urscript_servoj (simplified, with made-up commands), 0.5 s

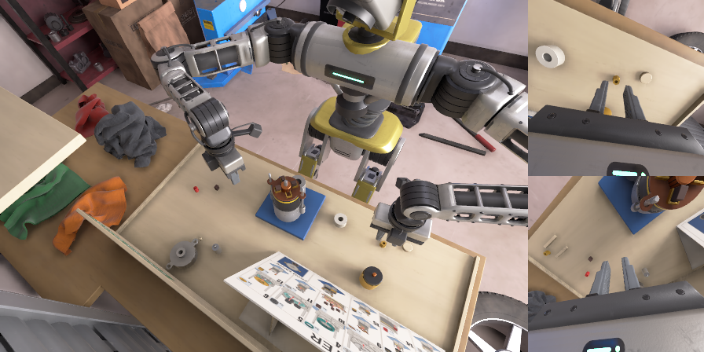R joints 90 45 -80 113 94 -99 91, 396 -164 1020, 0 0 -100, 38 92 0, 22. L joints 83 69 -98 136 -103 81 -104, 299 235 905, 0 0 -100, -14 99 0, 28. Torso joints 426. Base. Camera 628 167 1586, -40 -38 -83, -55 83 -11
right: servoj([1.5678, 0.7928, -1.3997, 1.9790, 1.6385, -1.7287, 1.5831])
right: rq_move(205)
left: servoj([1.4449, 1.1964, -1.7185, 2.3657, -1.7913, 1.4161, -1.8103])
left: rq_move(190)
set_torso([0.426])
set_base([0.000, 0.000, 0.0000])

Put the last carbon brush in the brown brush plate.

right: servoj([1.4318, 1.0487, -1.5048, 2.0028, 1.4851, -1.5504, 1.0958])
right: rq_move(198)
left: servoj([1.4459, 1.1961, -1.7181, 2.3657, -1.7904, 1.4173, -1.8101])
